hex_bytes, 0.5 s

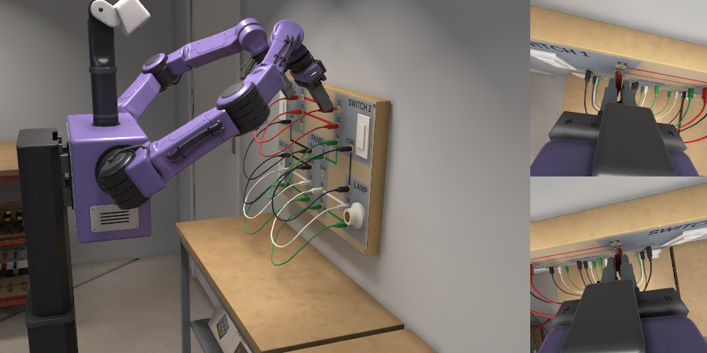R 164 248 1598, 53 82 20, 35 0 -94, 12. L 76 245 1821, 56 80 21, 36 0 -93, 12. Camera 1563, 0 27 96, 100 -2 0

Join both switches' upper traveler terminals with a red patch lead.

8527EF831800800800FFF84C80A84E800800800FFF
